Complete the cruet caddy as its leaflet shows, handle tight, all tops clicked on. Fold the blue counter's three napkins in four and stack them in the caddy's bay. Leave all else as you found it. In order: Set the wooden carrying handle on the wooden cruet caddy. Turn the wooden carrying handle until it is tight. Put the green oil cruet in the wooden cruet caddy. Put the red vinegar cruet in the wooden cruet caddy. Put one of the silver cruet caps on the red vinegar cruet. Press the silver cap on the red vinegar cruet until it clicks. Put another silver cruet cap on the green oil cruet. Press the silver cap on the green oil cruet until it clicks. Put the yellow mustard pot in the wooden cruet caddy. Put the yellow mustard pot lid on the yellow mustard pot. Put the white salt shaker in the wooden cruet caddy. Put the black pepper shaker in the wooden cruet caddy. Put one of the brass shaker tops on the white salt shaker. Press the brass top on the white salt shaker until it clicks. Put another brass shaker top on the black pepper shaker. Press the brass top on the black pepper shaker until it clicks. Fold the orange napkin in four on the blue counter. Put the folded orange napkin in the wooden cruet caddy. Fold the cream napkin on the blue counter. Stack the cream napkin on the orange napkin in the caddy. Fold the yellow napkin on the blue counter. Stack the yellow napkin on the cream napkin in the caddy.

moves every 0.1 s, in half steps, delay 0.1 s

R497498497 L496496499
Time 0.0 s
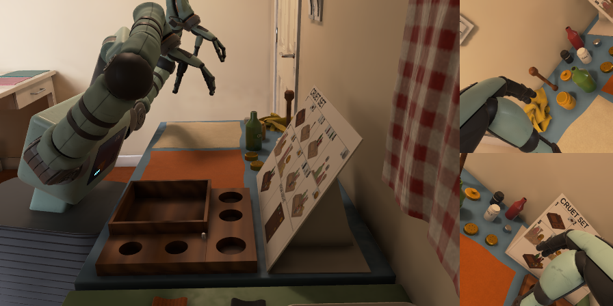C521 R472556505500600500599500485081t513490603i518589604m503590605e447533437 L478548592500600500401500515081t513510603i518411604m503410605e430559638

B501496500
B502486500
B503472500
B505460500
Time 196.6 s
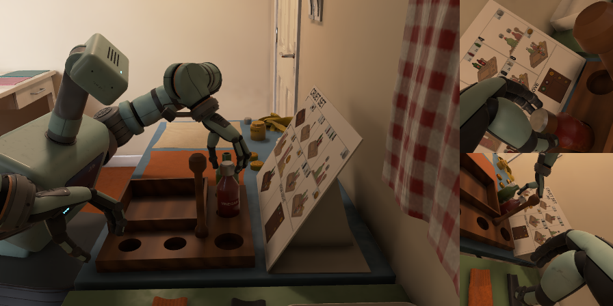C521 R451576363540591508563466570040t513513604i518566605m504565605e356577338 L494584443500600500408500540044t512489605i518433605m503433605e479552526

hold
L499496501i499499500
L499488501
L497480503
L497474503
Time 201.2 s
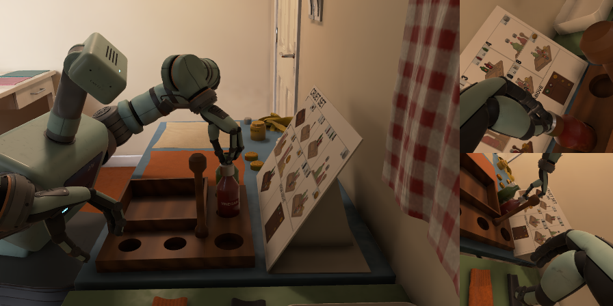C521 R451576363540591508563466570040t513513604i518566605m504565605e356577337 L494579443501600499408501540002t513468605i518454605m504454605e478551526

hold
L499512501m500499501
L499514501t499500499
L500516503i500499501
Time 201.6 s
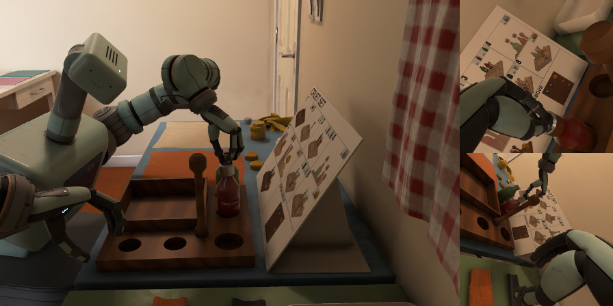C521 R451576363540591508563466570040t513513604i518566605m504565605e356577337 L494579443501600499408501540002t513468605i518454605m503454605e478551526

L500518503
L499518501
Lm500498501
Li500498501
Lt500499500
Li500497501
L497520503
L499522504t500498500
L500524503i500497501m500498502
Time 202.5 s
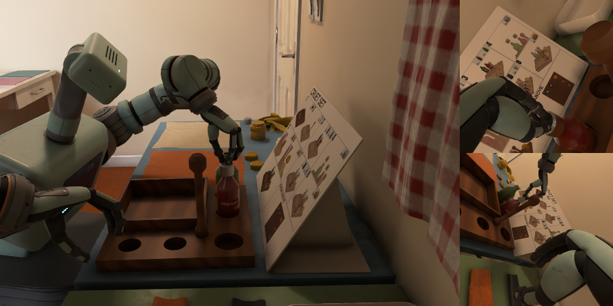C521 R450576363540591508563466570040t513513604i518566605m504565605e356577337 L494579443501600499408502540002t512469604i518454605m503454605e478551526

L500526503i500497501
Lm500498502
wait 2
L500520503i500496500
L500514503
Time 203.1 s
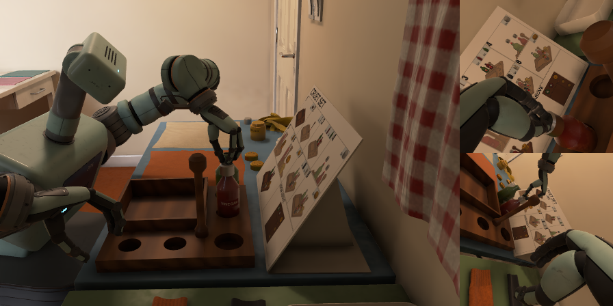C521 R450576363540591508563466570040t513513604i518566605m504565605e356577337 L494579443501600499408502540002t512468604i518454605m503453605e478551526

L499506501i500496501
L499498501
L497494503m500497501
L497490503i500499501
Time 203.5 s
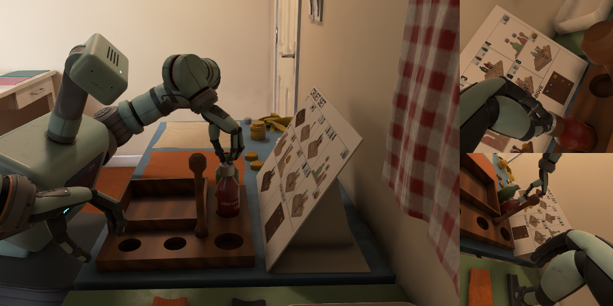C521 R451576363540591508563466570040t513513604i518566605m504565605e356577337 L494579443500600500408500540003t513467604i518451606m504453606e478550526

L497490503t500501500i500501500m500498500
Lt500501500i500503499m500501499
Lm500502499
hold
hold
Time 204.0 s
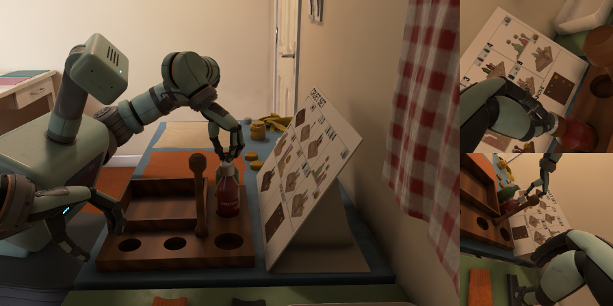C521 R451576363540591508563466570040t513513604i518566605m504565605e356577338 L494578443500600500408500540003t512468604i518453605m504453605e477550526

hold
hold
L499500501
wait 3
Lt500506500i500494500m500494500
Lt500512500i500488500m500489500
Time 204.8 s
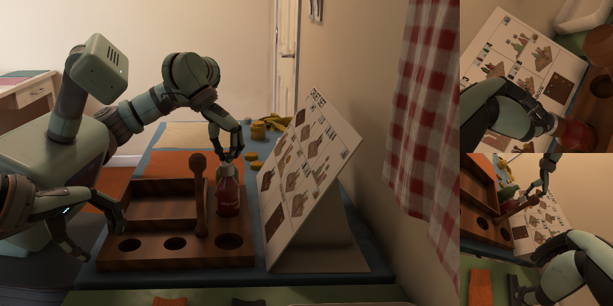C521 R451576363540591508563466570040t513513604i518566605m504565605e356577338 L494578443500600500408500540004t512469604i518452605m504452605e478550526

Lt500517500i500484500m500484500
Lt500518500i500482500m500482500
Lt500513500
hold
